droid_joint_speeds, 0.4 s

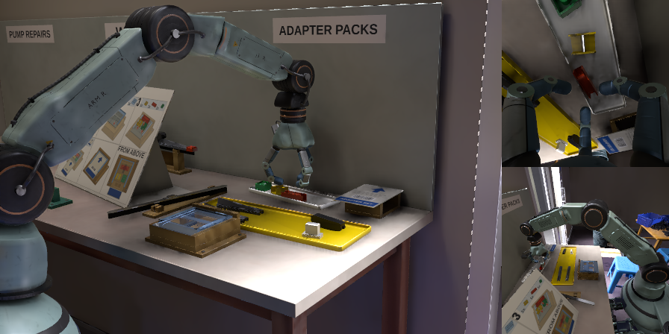R joints 4 36 66 1 67 45, 594 -48 42, -1 0 -100, 64 -77 0, 45, tips 0 -31 133, 26 15 132, -26 15 132. Torso joints 145. Base. Camera -377 -942 414, 66 71 -24, 73 -69 -3

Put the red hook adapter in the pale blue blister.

[0.00, 0.04, 0.10, 0.00, -0.15, 0.00, 0.69, 0.000, 0.000, 0.000, 0.000, 0.000, 0.000, 0.000, 0.000, 0.000, 0.000, 0.000, 0.000, 0.000]
